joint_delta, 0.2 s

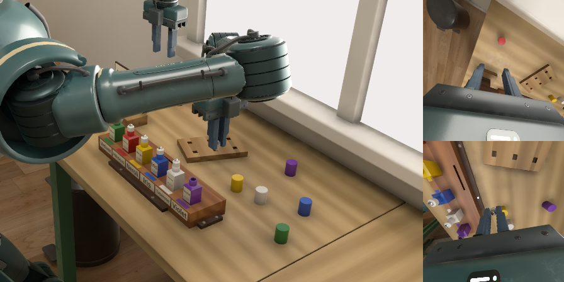R joints 107 34 -113 102 -80 74 -27, 458 -139 103, 1 0 -100, 100 0 1, 13. L joints 105 34 -106 71 -76 87 -131, 566 229 167, 0 0 -100, 23 -97 0, 40. Torso joints 367. Base. Camera -242 -943 699, 57 66 -49, 79 -61 7

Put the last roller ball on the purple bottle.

R536589495624491518535487 L500500500501500500501500 B500500500
